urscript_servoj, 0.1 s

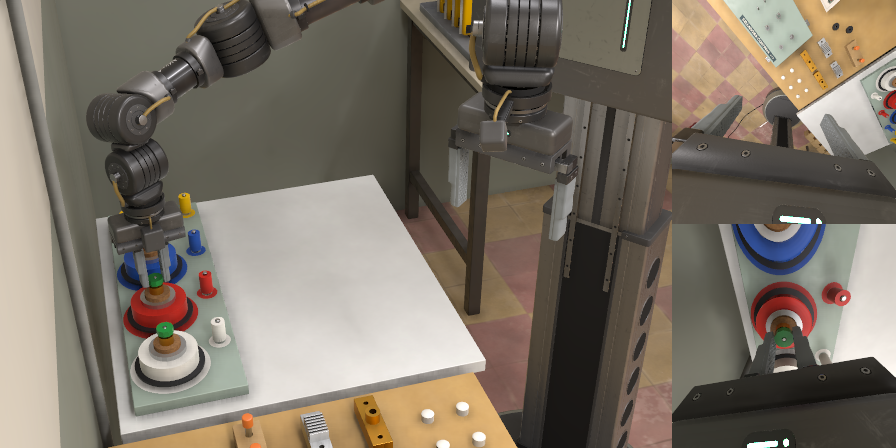R joints 66 40 -72 42 -78 -14 26, 580 -493 102, -1 0 -100, -88 47 0, 25. L joints 126 6 -126 73 -71 43 152, 603 141 468, 0 0 -100, 0 -100 0, 110. Torso joints 934. Base. Camera 1431 542 1041, -66 -51 -54, -60 80 -3
servoj([1.1471, 0.7035, -1.2482, 0.7403, -1.3617, -0.2426, 0.4477]) # right
rq_move(198) # right
servoj([2.1961, 0.1101, -2.2020, 1.2688, -1.2444, 0.7510, 2.6526]) # left
rq_move(0) # left
set_torso([0.934])
set_base([0.000, 0.000, 0.0000])

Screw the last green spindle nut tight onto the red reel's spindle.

servoj([1.1151, 0.6946, -1.1400, 0.7178, -1.3899, -0.3163, 0.8785]) # right
rq_move(226) # right
servoj([2.1964, 0.1117, -2.2015, 1.2705, -1.2442, 0.7501, 2.6529]) # left
set_base([0.000, 0.000, -0.0001])
